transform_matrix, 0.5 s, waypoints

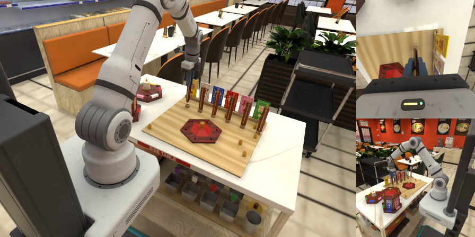R 647 28 1050, 0 0 -100, 100 -7 1, 13. Base. Camera -255 -366 1528, 73 36 -58, 48 -88 6
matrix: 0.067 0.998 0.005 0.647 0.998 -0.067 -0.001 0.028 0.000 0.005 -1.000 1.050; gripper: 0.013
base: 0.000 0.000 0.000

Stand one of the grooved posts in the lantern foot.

matrix: 0.385 0.923 0.007 0.625 0.923 -0.385 -0.004 0.107 -0.001 0.008 -1.000 1.110; gripper: 0.006
base: 0.001 0.000 0.000
